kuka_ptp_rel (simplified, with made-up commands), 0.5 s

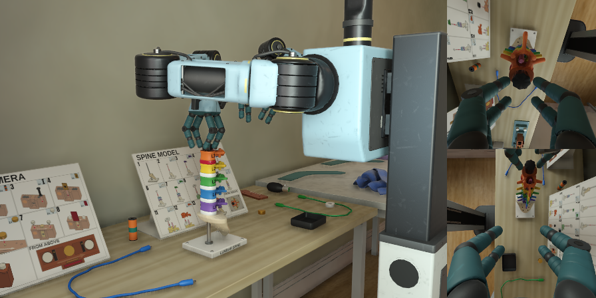R joints 81 48 -59 112 -77 94 -114, 424 -105 371, 0 39 -92, 100 0 0, 57, tips 19 -37 131, 19 37 131, -19 37 131, -19 -37 131. L joints 94 31 -84 101 -86 102 -104, 446 98 309, -1 9 -100, -99 -10 0, 34, tips 18 25 131, 19 -25 131, -19 -25 131, -19 24 131. Torso joints 718. Base. Camera -386 934 466, 66 -73 -15, -74 -67 -1

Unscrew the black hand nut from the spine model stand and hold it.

R: GRIP(58.1)
L: PTP_REL {A1 -0.94, A2 0.03, A3 1.17, A4 0.14, A5 -3.31, A6 -2.38, A7 -51.23}
L: GRIP(23.9)
L: SET_thumb({thumb_x 0.0, thumb_y -5.6, thumb_z 0.0})
L: SET_index({index_x 0.0, index_y 4.7, index_z 0.0})
L: SET_middle({middle_x 0.0, middle_y 4.6, middle_z -0.1})
L: SET_ring({ring_x 0.0, ring_y -5.3, ring_z -0.1})
